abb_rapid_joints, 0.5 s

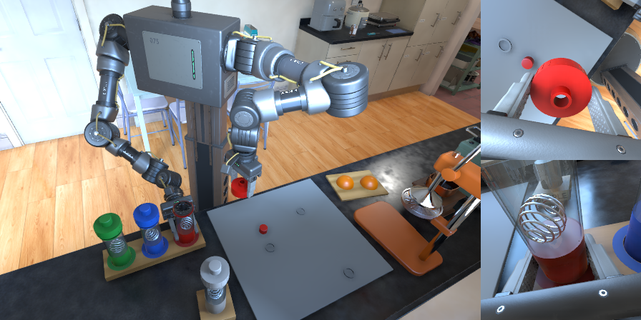R joints 41 -1 -108 75 34 -33 -129, 479 198 42, 66 67 -34, 71 -70 0, 56. L joints 106 55 -119 140 -73 -6 142, 351 342 201, 0 1 -100, -49 -87 0, 68. Torso joints 933. Base. Camera 945 514 835, -73 -22 -65, -34 94 5
T_ROB_R: MoveAbsJ [41.3,-1.4,-108.3,75.3,33.7,-33.3,-128.9], vmax, fine, tool0;
T_ROB_R: g_MoveTo 55.9;
T_ROB_L: MoveAbsJ [105.9,55.4,-119.3,139.6,-73.1,-6.0,141.6], vmax, fine, tool0;
T_ROB_L: g_MoveTo 67.8;
Set_torso [932.6];
Set_base [0.0,0.0,0.0];

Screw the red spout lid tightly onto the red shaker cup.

T_ROB_R: MoveAbsJ [41.2,-1.4,-108.4,75.0,33.7,-33.1,-129.0], vmax, fine, tool0;
T_ROB_R: g_MoveTo 46.1;
T_ROB_L: MoveAbsJ [107.0,37.4,-114.3,125.6,-71.4,3.3,155.6], vmax, fine, tool0;
T_ROB_L: g_MoveTo 61.9;
Set_torso [933.6];
